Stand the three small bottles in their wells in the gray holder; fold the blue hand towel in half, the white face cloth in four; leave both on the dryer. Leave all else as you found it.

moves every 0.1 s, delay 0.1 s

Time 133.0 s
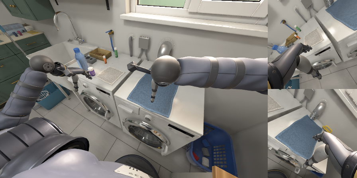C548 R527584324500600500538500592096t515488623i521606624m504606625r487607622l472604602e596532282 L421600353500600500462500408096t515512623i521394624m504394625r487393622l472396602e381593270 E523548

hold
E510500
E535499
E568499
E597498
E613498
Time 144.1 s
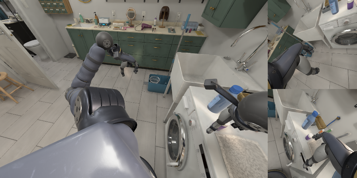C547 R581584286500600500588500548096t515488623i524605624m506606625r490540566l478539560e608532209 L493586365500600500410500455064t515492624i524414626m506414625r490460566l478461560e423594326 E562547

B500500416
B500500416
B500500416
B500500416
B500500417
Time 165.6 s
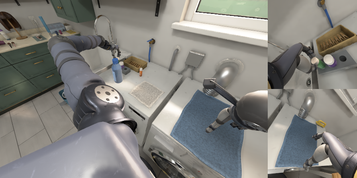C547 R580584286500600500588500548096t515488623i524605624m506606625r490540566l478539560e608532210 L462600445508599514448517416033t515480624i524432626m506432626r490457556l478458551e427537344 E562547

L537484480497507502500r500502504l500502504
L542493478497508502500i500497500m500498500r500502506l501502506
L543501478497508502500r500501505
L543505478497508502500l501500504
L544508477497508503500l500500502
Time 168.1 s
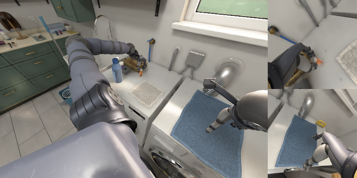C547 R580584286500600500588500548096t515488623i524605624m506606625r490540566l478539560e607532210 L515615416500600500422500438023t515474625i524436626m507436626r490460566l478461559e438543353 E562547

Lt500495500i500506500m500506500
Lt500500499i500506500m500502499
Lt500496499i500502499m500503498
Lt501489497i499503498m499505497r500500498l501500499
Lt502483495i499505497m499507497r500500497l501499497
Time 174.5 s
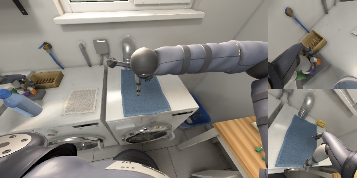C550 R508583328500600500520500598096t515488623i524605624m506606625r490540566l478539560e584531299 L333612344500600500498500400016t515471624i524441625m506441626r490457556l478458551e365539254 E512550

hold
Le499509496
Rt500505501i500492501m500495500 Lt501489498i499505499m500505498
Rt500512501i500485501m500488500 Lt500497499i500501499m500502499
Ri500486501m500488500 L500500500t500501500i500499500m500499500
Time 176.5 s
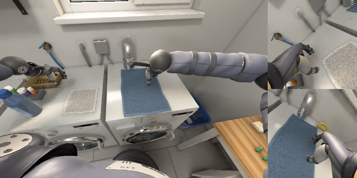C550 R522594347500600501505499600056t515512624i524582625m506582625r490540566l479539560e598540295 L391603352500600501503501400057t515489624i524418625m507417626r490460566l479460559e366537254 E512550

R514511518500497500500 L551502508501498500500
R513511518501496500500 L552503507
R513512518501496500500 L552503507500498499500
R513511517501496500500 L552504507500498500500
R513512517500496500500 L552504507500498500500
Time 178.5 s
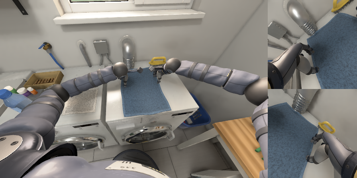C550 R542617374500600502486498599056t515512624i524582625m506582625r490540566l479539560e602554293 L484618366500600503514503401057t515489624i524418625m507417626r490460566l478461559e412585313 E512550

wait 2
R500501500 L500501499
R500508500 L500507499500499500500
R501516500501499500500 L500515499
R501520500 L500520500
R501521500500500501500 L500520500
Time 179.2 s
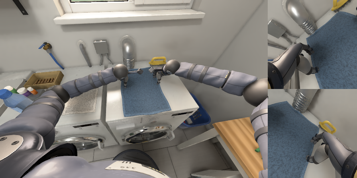C550 R542622374500600503485497599056t515512624i524582625m506582625r490540566l479539560e602557293 L484622365500600502514502401057t515489624i524418625m507417626r490460566l478461559e412588311 E512550

R500518500 L500516500
R499513500 L500512500
R500506500 L500507500
hold
hold
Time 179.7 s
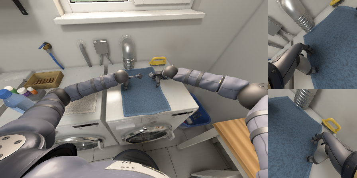C550 R542628374499600503485497599056t515512624i524582625m506582625r490540566l479539560e601560293 L484628366500600503514503401056t515489624i524418625m507417626r490460566l478461559e412590310 E512550

Lm500500499
Rt500505500i500496500m500496500 Lt500496500i500504500m500505499
Ri500495500m500495500 Lt500495500i500505500
R500503500t500505500i500495500 L500503500i500505500m500505500
Rt500505500i500495500m500495500 Lt500495500i500505500m500504500
Ri500495500m500495500 Li500505500m500504500
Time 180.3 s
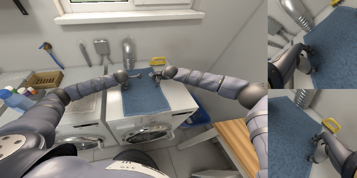C550 R542628374499600503485497599048t514515624i524577625m506577625r490540566l479539560e601561293 L484628366500600503514503401048t515486624i524423625m507423625r490460566l478461559e412590311 E512550

Ri500495500m500495500 Lt500495500i500505500m500504500
Rt501504500i500495500m500495500 Li500505500m500504500
Rt501504500i500495500m500495500 Lt500495500i500505500m500504500
Rt501505500i500495500m500495500 L499504500t500495500i500505500m500504500
R501504501i500495500m500495500 Lt501495500i500505500m500504500
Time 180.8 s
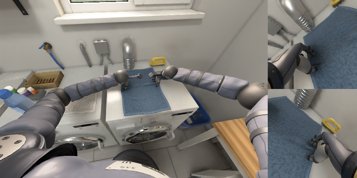C550 R542628374499600503485497599037t515518624i524570626m506570625r490540566l479539560e601561293 L484628366500600503514503401039t514483625i524431625m507429625r490460566l478461559e412590311 E512550

Rt500505500i500495500m500495500 Lt501494500i500505500m500504500
Rt500505500i500494500m500495500 Li499505500m500504501
Rt500505500i500494500m500495500 Lt500494500i499505500m500504501
Rt500505500i500494500m500495500 Lt500494500i500505500m500505500
R500503500t500505500i500494500m500495500 Lt500494500i500505500m500506500
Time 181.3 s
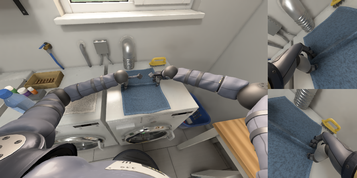C550 R542628375499600503485497599025t515522624i524562626m506563625r490540566l479539560e601561294 L484628366500600503514503401027t515478625i524437626m507435626r490460566l478461559e412590311 E512550

Rt500506500i500494500m500495500 L500504501t500493500i500506500m500506500
R501504501t500506500i500493500m500495500 Lt500493500i500506500m500505500
R501504501t500506500i500493500m500495500 Lt501493500i500506500m500506500
Rt500506500i500493499m500495500 Lt501493500i500506500m500505500
Rt500506500i500492498m500494500 Lt501493500i500507500m500505500
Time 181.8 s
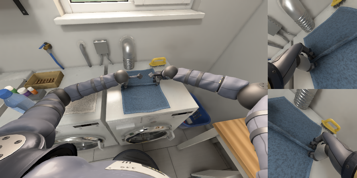C550 R542628375499600503485497599010t515529625i524553626m507555626r490540566l479539560e601561293 L484628366500600503514503401011t515470625i524446626m507444626r490460566l478461559e412590311 E512550

Rt500506500m500494500 Lt500492500i500507499m500506500
Rt500507500m500494500 L499504501t500492499i500506498m500506499
Rt500506499m500494499 L499504501t500496499m500507500
Rt502517495i497494498m499492496r500500499l500500499 Lt501487496i498505498m499505497
R501504500t503531487i495487494m498486491r500500497l501500497 Lt502473491i496511496m498510494r500500498l501500498
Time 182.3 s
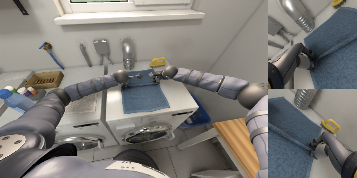C550 R542628374499600503485497599003t515532625i525549625m507550626r490540566l479539560e601561293 L484628366500600503514503401005t515469626i525450625m507449627r490460566l478461559e412590311 E512550

Rt505540480i493482491m497482488 Lt504461483i494517493m498515490r500500497
R501503501r500500497 Lt505458480i493519491m498517489l501499497
Ri492484492r500500497l501500497 Lm499518489r500500497
Ri493483491m498482489 Lr500500497l501500498
Rt505538481i493482491r500500497 Lr500500497l500500498
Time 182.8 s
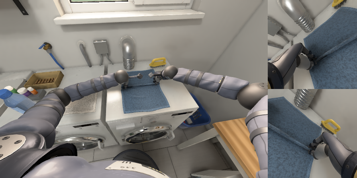C550 R542628374499600503485497599000t515534625i524548625m506549625r490540561l480539555e601561293 L484628366500600503514503401001t514466625i524451625m506449625r490460562l479460556e412590311 E512550

Rr500500497l500500498 Lr500500497l500500498
R502501501l500500498 L499502501l500500498
R505494503t505539481r500501497l500501498 L502494503r500499497l500499498
R508484507 L506484506l500499498
R513472510l500501499 L511472510r500499498l500499498
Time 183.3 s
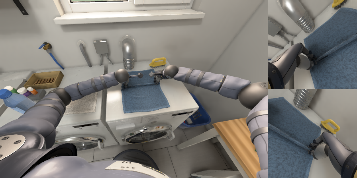C550 R543625375499600503485497599000t515534625i524548625m506549625r491541558l479540552e602559293 L486625366500600502514502401001t514466625i524451625m506449626r490459558l478459553e414589311 E512550

R516464511r499501499l500501499 L514465511r500499498
R516461512 L515461512500500501500l500499499
R516461513m498481489r499501499l500501499 L515461513r500499499
R517461513r500501499 L515461513r499498499e520479516
R517460513500500499500l500501499 L515461513e520477515
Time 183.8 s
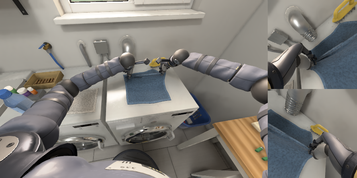C550 R551604382499600503485497599000t515534625i524548625m506548626r490542556l478541551e604549292 L494605373499600502514502401001t514466625i524451625m506449626r490458556l478458551e425580320 E512550

R516460513m498482488r500501499 L515460513e521477513
R516460512 L515461512
R516461512 L514461512
R516462513 L514461513
R516463513 L514463512
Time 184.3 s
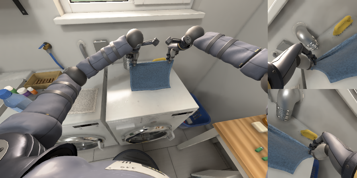C550 R560583389500600503485497599000t515534625i524548625m506548626r490543556l478542551e601540293 L502583380499600502514502401001t514466625i524451625m506449626r490457556l478458551e437567326 E512550

R514466511 L513466511
R511473508 L510473509
R508482506 L506481506
R504491504 L502491503
R502497502 L500498502
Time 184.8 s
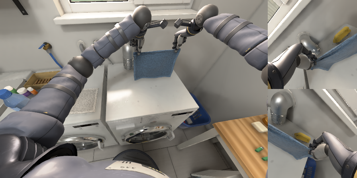C550 R565570393500600503485497599000t515534625i524548625m506548626r490543556l478542551e598536294 L507570384499600502514502401001t514466625i524451625m506449626r490457556l478458551e445559328 E512550

hold
hold
hold
R501512497 L499511497
R501523493 L499522493e491513498
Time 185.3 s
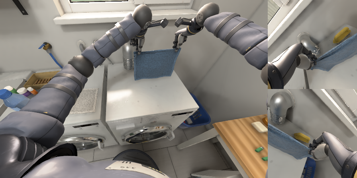C550 R565572393500600503485497599000t515534625i524548625m506548626r490543556l478542551e598536294 L507572384499600502514502401001t514466625i524451625m506449626r490457556l478458551e445560328 E512550

R502529487 L500529488e491516498
R503530482 L501531483
R504529477 L502530477
R504527474 L502527474
R504526472499500500500 L502526472
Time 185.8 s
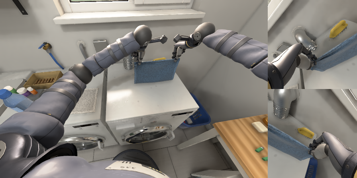C550 R567586383500600503485497599000t515534625i524548625m506548626r490543556l478542551e609542287 L509586374499600503514503401001t514466625i524451625m506449626r490457556l478458551e441570326 E512550

R504526472 L502526472
R504525473 L502525473
R504526472 L503525473
R504526472 L502526472
R504526472 L502526472e497515494
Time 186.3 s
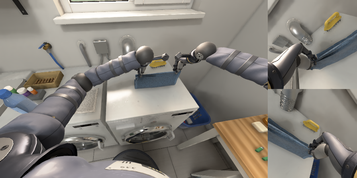C550 R569599368500600503485497599000t515534625i524548625m506548626r490543556l478542551e620547277 L511600359499600503514503401001t514466625i524451625m506449626r490457556l478458551e439580323 E512550

R504526472 L502526473
R504525472 L502526473
R504526472 L503527472
R504526472 L503526472
R504526472e510507483 L502526472
